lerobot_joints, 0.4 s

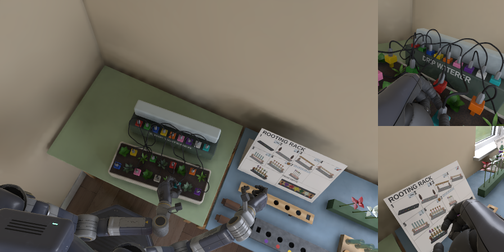R joints 60 39 -15 94 32 -79 41, 519 -523 300, 61 35 -71, 50 -87 0, 12, tips 17 28 107, 18 66 108, 6 44 74, -10 40 66, -21 39 59. L joints -82 41 21 52 -74 -81 140, 429 -234 136, 64 -36 -68, -56 -82 -9, 3, tips 20 -33 108, 19 -56 109, 6 -46 62, -10 -43 55, -22 -42 50. Torso joints 627. Base. Camera 201 -271 1477, 36 7 -93, 40 -91 8
{"right_j1.pos": 60.3, "right_j2.pos": 39.5, "right_j3.pos": -14.6, "right_j4.pos": 93.6, "right_j5.pos": 32.1, "right_j6.pos": -78.8, "right_j7.pos": 41.1, "right_grip.pos": 12, "right_thumb_x.pos": 17.4, "right_thumb_y.pos": 28.2, "right_thumb_z.pos": 106.5, "right_index_x.pos": 17.5, "right_index_y.pos": 65.8, "right_index_z.pos": 107.6, "right_middle_x.pos": 6.5, "right_middle_y.pos": 43.8, "right_middle_z.pos": 73.9, "right_ring_x.pos": -9.8, "right_ring_y.pos": 40.0, "right_ring_z.pos": 65.9, "right_little_x.pos": -21.3, "right_little_y.pos": 38.7, "right_little_z.pos": 59.2, "left_j1.pos": -82.4, "left_j2.pos": 41.4, "left_j3.pos": 21.5, "left_j4.pos": 52.1, "left_j5.pos": -74.1, "left_j6.pos": -81.4, "left_j7.pos": 140.2, "left_grip.pos": 3, "left_thumb_x.pos": 19.8, "left_thumb_y.pos": -32.9, "left_thumb_z.pos": 107.6, "left_index_x.pos": 18.7, "left_index_y.pos": -55.8, "left_index_z.pos": 108.6, "left_middle_x.pos": 6.4, "left_middle_y.pos": -45.6, "left_middle_z.pos": 62.3, "left_ring_x.pos": -10.4, "left_ring_y.pos": -42.9, "left_ring_z.pos": 55.4, "left_little_x.pos": -22.0, "left_little_y.pos": -41.9, "left_little_z.pos": 50.4, "t1.pos": 626.6, "forward.pos": 0.0, "left.pos": 0.0, "turn_left.pos": 0.0}

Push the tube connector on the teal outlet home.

{"right_j1.pos": 60.2, "right_j2.pos": 39.6, "right_j3.pos": -14.6, "right_j4.pos": 93.5, "right_j5.pos": 32.1, "right_j6.pos": -78.8, "right_j7.pos": 41.1, "right_grip.pos": 12, "right_thumb_x.pos": 17.7, "right_thumb_y.pos": 27.5, "right_thumb_z.pos": 106.3, "right_index_x.pos": 17.5, "right_index_y.pos": 65.6, "right_index_z.pos": 107.6, "right_middle_x.pos": 5.7, "right_middle_y.pos": 43.7, "right_middle_z.pos": 73.7, "right_ring_x.pos": -9.8, "right_ring_y.pos": 39.9, "right_ring_z.pos": 65.9, "right_little_x.pos": -20.7, "right_little_y.pos": 39.0, "right_little_z.pos": 58.4, "left_j1.pos": -81.9, "left_j2.pos": 42.5, "left_j3.pos": 22.5, "left_j4.pos": 51.4, "left_j5.pos": -72.2, "left_j6.pos": -81.7, "left_j7.pos": 138.6, "left_grip.pos": 0, "left_thumb_x.pos": 17.7, "left_thumb_y.pos": -52.4, "left_thumb_z.pos": 95.1, "left_index_x.pos": 23.2, "left_index_y.pos": -35.7, "left_index_z.pos": 94.2, "left_middle_x.pos": 6.4, "left_middle_y.pos": -45.6, "left_middle_z.pos": 62.3, "left_ring_x.pos": -10.6, "left_ring_y.pos": -43.2, "left_ring_z.pos": 55.2, "left_little_x.pos": -21.6, "left_little_y.pos": -41.9, "left_little_z.pos": 50.4, "t1.pos": 626.3, "forward.pos": 0.0, "left.pos": 0.0, "turn_left.pos": 0.0}
